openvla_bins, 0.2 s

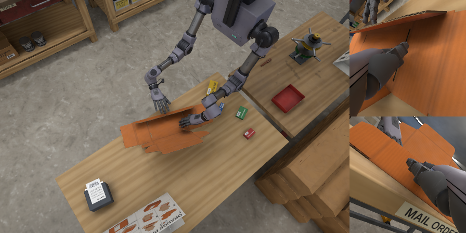R -85 -64 1587, 17 82 54, 35 46 -81, 21, tips 56 104 74, 30 143 97, 5 138 116, -20 145 97, -45 124 83. L 138 63 1513, 3 65 76, 95 21 -22, 29, tips 56 -104 74, 30 -143 98, 5 -153 102, -20 -145 97, -44 -122 84. Base. Camera 2190, 5 -43 -90

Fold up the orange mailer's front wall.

123 108 130 128 128 128 53 128 128 128 128 128 128 128 130 127 128 128 128 128 128 128 128 128 128 128 128 128 37 128 128 128 128 128 128 128 128 129 128 128 128 128 128 128 128 128 128
